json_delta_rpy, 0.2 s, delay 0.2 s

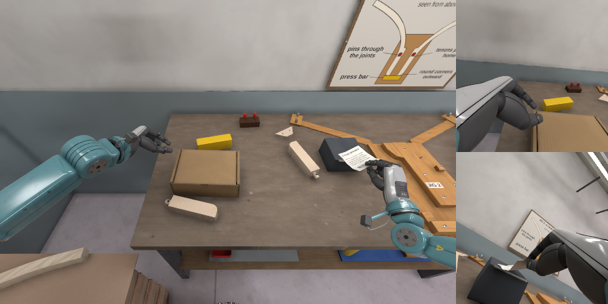R 517 -434 898, 87 2 -50, 49 -19 85, 0, tips 10 47 122, 17 53 125, 7 43 67. L 556 187 946, 24 -68 -69, -94 -33 0, 6, tips 15 -32 125, 16 -62 125, 6 -43 74. Base. Head 0 48. Camera 140 0 1382, 67 0 -74, 0 -100 0

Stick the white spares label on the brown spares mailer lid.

{"right": {"position": {"x": -1.8, "y": 17.1, "z": 27.6}, "rotation": {"roll": 0.0, "pitch": 0.2, "yaw": -0.2}, "thumb": {"thumb_x": -0.9, "thumb_y": -8.2, "thumb_z": 3.0}, "index": {"index_x": -1.4, "index_y": 8.0, "index_z": 3.8}, "middle": {"middle_x": 0.0, "middle_y": 1.0, "middle_z": -0.9}}}
